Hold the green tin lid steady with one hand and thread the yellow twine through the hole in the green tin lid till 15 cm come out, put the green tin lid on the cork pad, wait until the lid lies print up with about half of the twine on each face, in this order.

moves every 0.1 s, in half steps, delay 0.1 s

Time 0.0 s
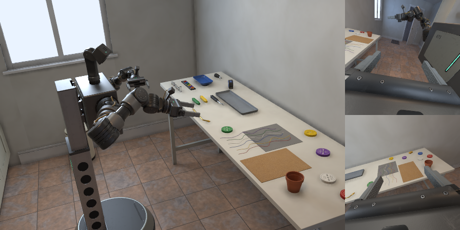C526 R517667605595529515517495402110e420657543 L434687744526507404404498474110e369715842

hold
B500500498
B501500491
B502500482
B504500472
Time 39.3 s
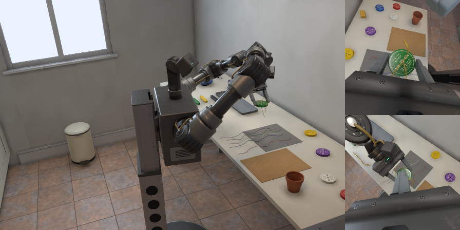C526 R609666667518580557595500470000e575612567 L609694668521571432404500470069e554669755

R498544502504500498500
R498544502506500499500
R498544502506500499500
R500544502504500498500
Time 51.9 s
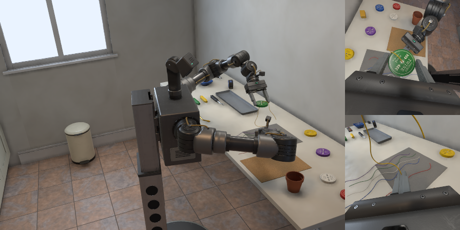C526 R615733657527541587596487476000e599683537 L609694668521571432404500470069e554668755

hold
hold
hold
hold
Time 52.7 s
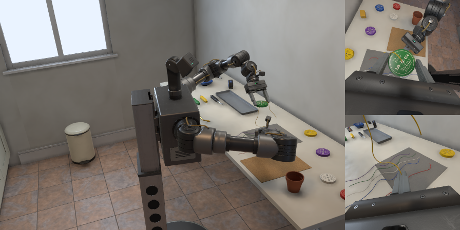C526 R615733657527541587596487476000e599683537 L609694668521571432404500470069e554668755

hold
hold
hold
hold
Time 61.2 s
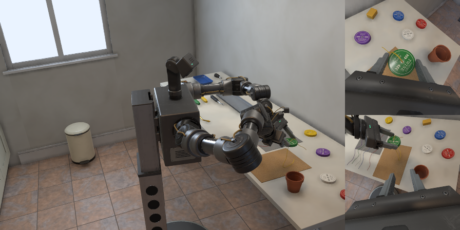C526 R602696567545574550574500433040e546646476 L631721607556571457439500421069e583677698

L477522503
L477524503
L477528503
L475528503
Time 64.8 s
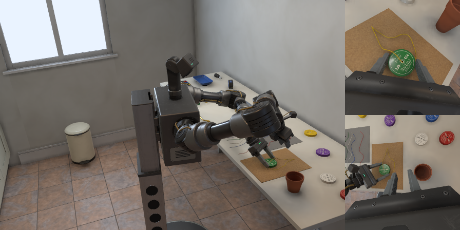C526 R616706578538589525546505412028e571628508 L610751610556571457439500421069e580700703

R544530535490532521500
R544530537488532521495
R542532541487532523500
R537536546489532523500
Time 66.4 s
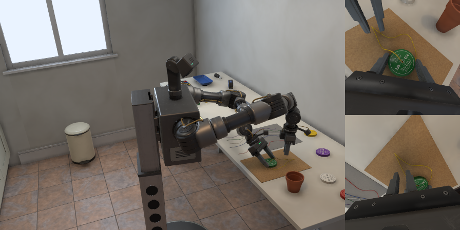C526 R629747619491600501483499402018e597656573 L610751610556571457439500421069e580700703

R494532501
R494526501500500500500
R496518500
R498510498
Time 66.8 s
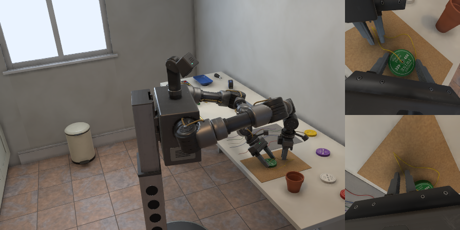C526 R628753620491600502482500402015e598658573 L610751610556571457439500421069e580700703

R500504498
hold
hold
hold
R500500500
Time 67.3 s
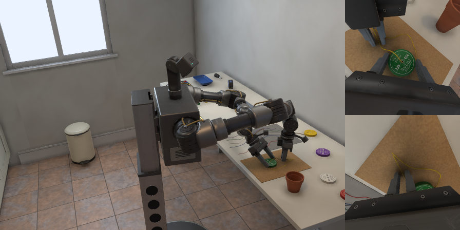C526 R627754619491600502482500402015e598659573 L610751610556571457439500421069e580700703

R500502500500500500485
hold
hold
hold
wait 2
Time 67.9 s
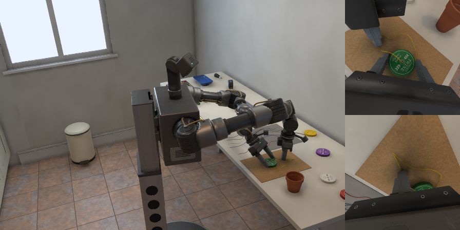C526 R627754620491600502482500402000e598659573 L610751610556571457439500421069e580700703

hold
R502500500
R504498500
R508496501
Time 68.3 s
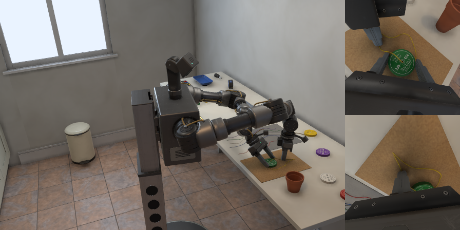C526 R628754620491600502482500402000e598659573 L610751610556571457439500421069e580700703

R512492501
R514490504
R514490504
R516492504
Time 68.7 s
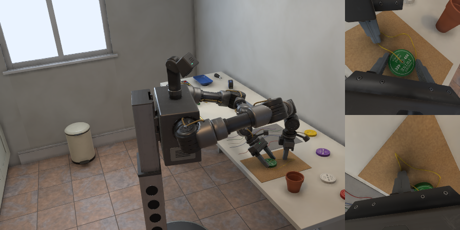C526 R630753620491600502482500402000e598659575 L610751610556571457439500421069e580700703

R518492504
R520494504
R520496504
R522498504
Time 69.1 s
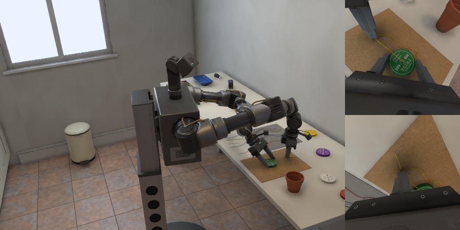C526 R633751621491600502482500402000e597659579 L610751610556571457439500421069e580700703

R522498504
R522500502
R522500504
R522500504
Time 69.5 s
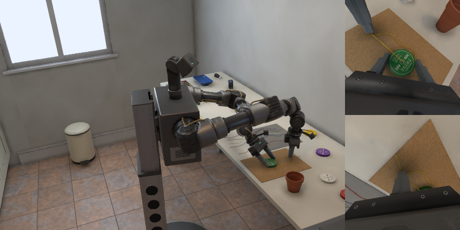C526 R637751621491600502482500402000e596661582 L610751610556571457439500421069e580700703

R519498506
R514498504
R510498501
R506498501
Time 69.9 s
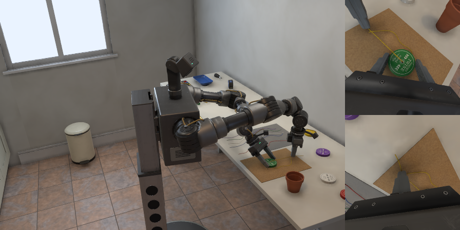C526 R641751622491600501482500402000e595663587 L610751610556571457439500421069e580700703

hold
hold
hold
hold
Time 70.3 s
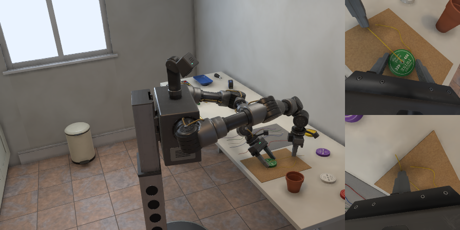C526 R642751622491600501482500402000e595663588 L610751610556571457439500421069e580700703

hold
hold
R500500500500500500524 L500500500500500500523
hold
hold
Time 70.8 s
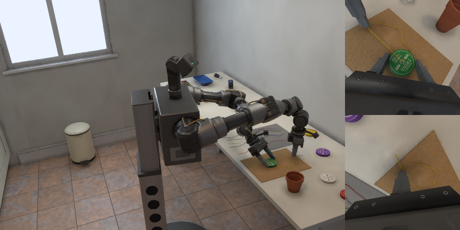C526 R642751622491600501482500402000e595664588 L610751610556571457439500421072e580700703

hold
hold
hold
R498498500 L500498500
R498490498 L498490502
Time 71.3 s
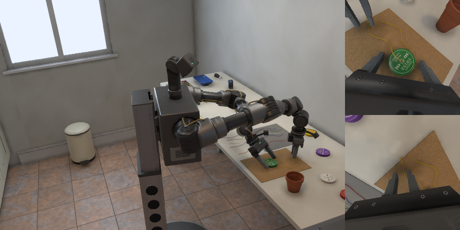C526 R642751622491600501482500402024e595663588 L610751610556571457439500421092e580700703

R499478494500500500503 L494480503
R499460488500498496500 L487464509
R500446480501496494507 L480450514
R502438466500492486500 L473434521e514426504
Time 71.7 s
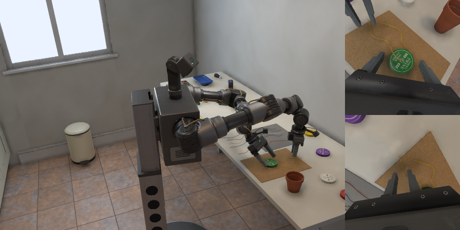C526 R642746621493600502483500401031e595657584 L608747612556571457439500421092e581695703

R503438454498486480504 L463428526e515388506
R506438444499482472500 L454420535500500500500e505348509
R507438440500478468503 L449418539e495334508
R507440436500478468500 L449424541e485354508
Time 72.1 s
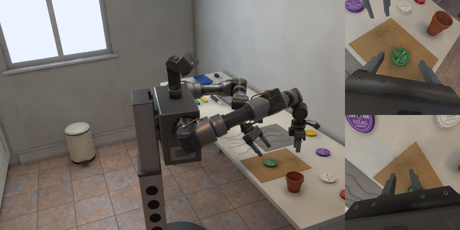C526 R643734612508600501493502400038e595644566 L601732617556570456439500421092e582670705

R507436438500478468500 L454430535e479376508
R507442442499480470500 L465450528e479412506
R506448448499482472500 L476466519
R506460460498486478500 L489484509
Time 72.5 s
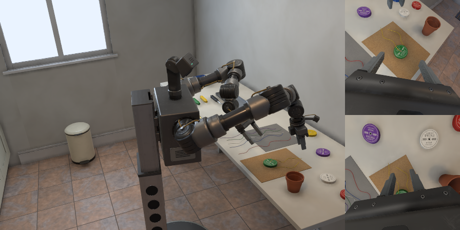C526 R644723602526596503506502400038e591636552 L593721623557570456439500421092e579653706

R505472474500490486503
R501488488
R500496496500498498500
hold
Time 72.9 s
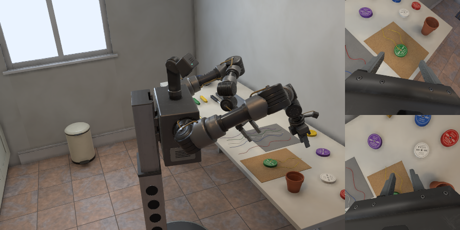C526 R645717596537593505513500401040e588631543 L592719624556570457439500421092e578650706

hold
hold
hold
hold
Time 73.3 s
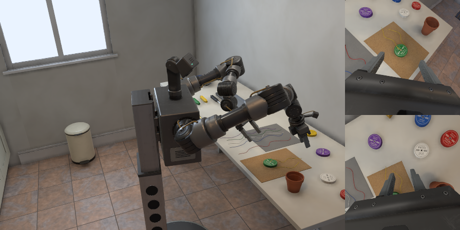C526 R645717596537593505514500401041e588631543 L592719624556571457439500421092e578650706

hold
hold
hold
hold
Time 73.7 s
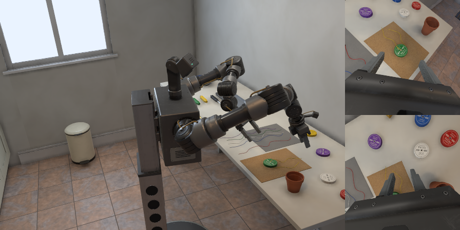C526 R645718596537593505514500401041e588631543 L592719624556571457439500421092e578650706

hold
hold
hold
hold
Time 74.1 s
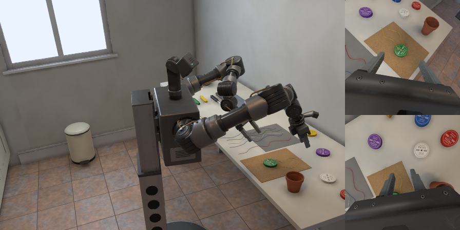C526 R645718596537593505513500401041e588631543 L592719624556571457439500421092e578650706

hold
hold
hold
hold
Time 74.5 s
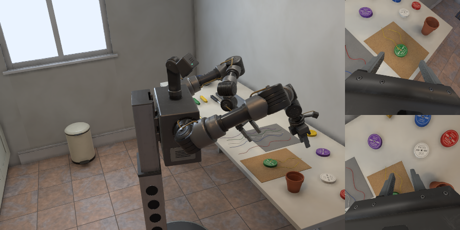C526 R645718596537593505514500401041e588631543 L592719624556571457439500421092e578650706

done
